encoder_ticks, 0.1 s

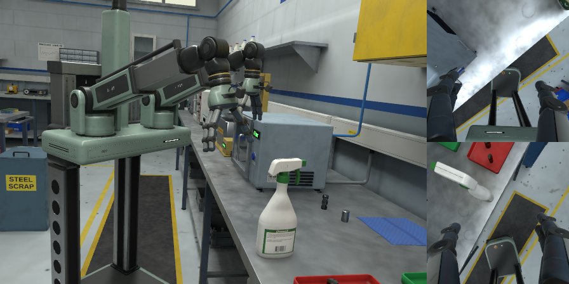R joints 4 108 180 1 -91 100, 690 -210 300, 29 0 -96, -23 -97 -7, 126, tips 0 -75 146, 12 74 147, -12 74 147. L joints -2 115 113 0 -115 92, 535 152 325, 0 0 -100, 0 -100 0, 126, tips 0 75 145, 12 -74 147, -12 -74 147. Torso joints 715. Camera 1132 -914 457, -56 80 -19, 81 58 7
2094,3279,180,2063,1009,3188,126,0,-75,146,12,74,147,-12,74,147,2024,3352,113,2047,744,3096,126,0,75,145,12,-74,147,-12,-74,147,715

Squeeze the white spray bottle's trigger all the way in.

1982,3258,195,1893,1104,3385,126,0,-75,146,12,74,147,-12,74,147,2024,3352,114,2048,744,3096,126,0,75,145,12,-74,147,-12,-74,147,715
